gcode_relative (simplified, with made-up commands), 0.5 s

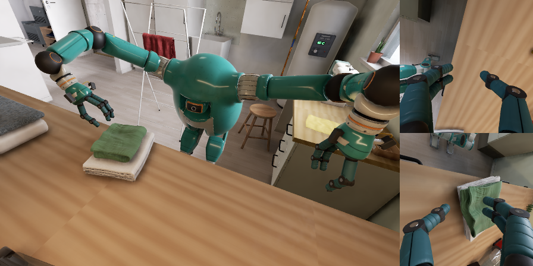R 488 -233 86, -12 57 -81, -19 79 58, 60, tips 0 -39 145, 12 38 147, -12 38 147. L 469 503 155, 0 0 -100, 96 26 0, 50, tips 0 34 146, 12 -33 147, -12 -33 146. Camera 882 310 483, -75 -28 -60, -40 91 8

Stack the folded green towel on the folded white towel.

T1 G91 G1 X-15.5 Y-14.2 Z4.5 A-3.5 B-13.9 C-1.7 S60.0
